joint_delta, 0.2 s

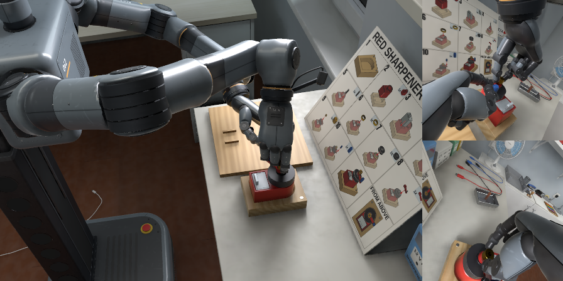R joints 106 62 -107 103 98 -103 161, 561 -271 996, 0 0 -100, -29 -96 0, 7, tips 16 30 124, 25 62 125, 6 45 63, -14 42 57. L joints 53 31 -60 86 -85 25 -145, 504 -199 968, -36 -80 -47, -91 41 0, 0, tips 35 -77 94, 30 -110 121, 6 -40 65, -13 -37 60. Torso joints 623. Base. Camera 390 -865 1690, 3 70 -71, 99 -12 -7

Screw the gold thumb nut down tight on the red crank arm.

R506536494560433529421502t500499500i500500500r500500500 L502501499502497499504500t500500500i500500501m500500500r500500500 B500500500
